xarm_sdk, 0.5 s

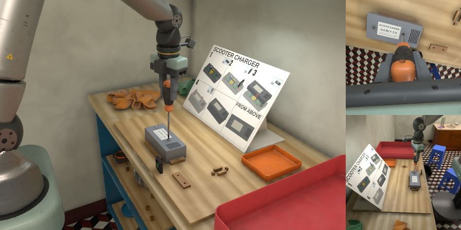R 506 124 1031, 0 0 -100, 32 -95 0, 32. Camera 119 -633 1391, 42 79 -45, 88 -47 1
arm.set_servo_cartesian([505.7, 124.0, 1031.3, 179.9, 0.1, 18.7])
arm.set_gripper_position(244)

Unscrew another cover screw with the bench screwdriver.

arm.set_servo_cartesian([505.3, 124.1, 1024.1, 179.8, -0.3, 19.5])
arm.set_gripper_position(169)
